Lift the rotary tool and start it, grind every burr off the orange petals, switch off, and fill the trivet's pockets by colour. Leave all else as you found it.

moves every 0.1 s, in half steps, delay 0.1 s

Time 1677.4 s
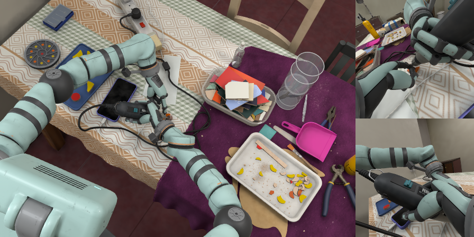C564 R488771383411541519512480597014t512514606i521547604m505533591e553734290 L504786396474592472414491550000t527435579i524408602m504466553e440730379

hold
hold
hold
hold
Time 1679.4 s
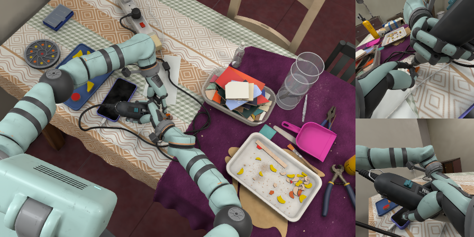C564 R488771383411541519512480597014t512514606i521547604m505533591e553734290 L504786396474592472414491550000t527435579i524408602m504466553e440730379

hold
hold
R503496497
R506494495
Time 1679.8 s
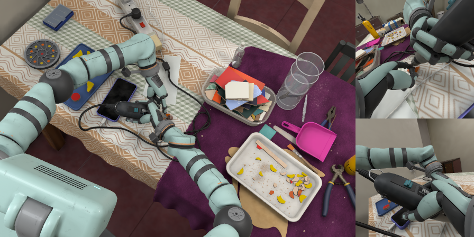C564 R488771383411541519512480597014t512514606i521547604m505533591e553734290 L503786396474592472414490550000t527435579i524407602m504466553e440730379

R512488487500496500500 Li494511503
R522484476499494498500
R534478460499490498500
R544472444497484500500 L495514497
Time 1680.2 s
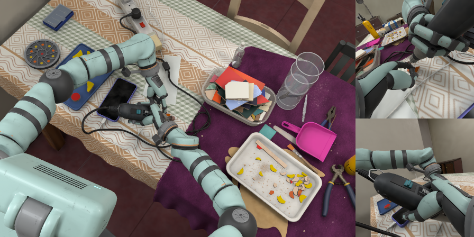C564 R491769380411541517510481598014t512514606i521547604m505533591e556732288 L503786396474592472414491550000t527435579i524407602m504466553e440730379

R551470433496478498500 L495506497
R554468428495476497500 L495496497
R556468427495476497500 L496482495508494506500
R553466426495474497500 L498472494510486505500
